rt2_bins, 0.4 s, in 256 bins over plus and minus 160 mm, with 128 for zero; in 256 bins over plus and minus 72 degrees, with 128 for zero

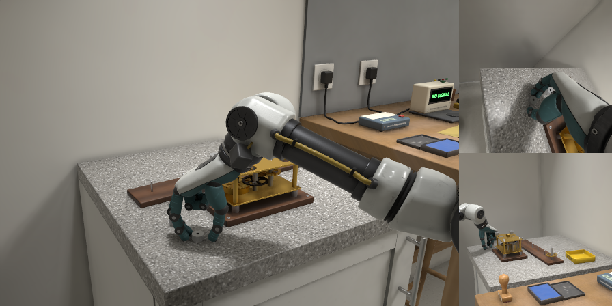R 525 -193 885, 0 0 -100, 96 27 0, 30, tips 15 24 124, 23 69 125, 6 69 125, -10 41 65, -21 39 59. Base. Camera 198 306 1227, 45 -83 -32, -88 -48 0

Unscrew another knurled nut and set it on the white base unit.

0 128 128 137 128 128 127 175 128 128 128 128 128 128 128 128 128 128 127 129 128 128 128 128 128 128
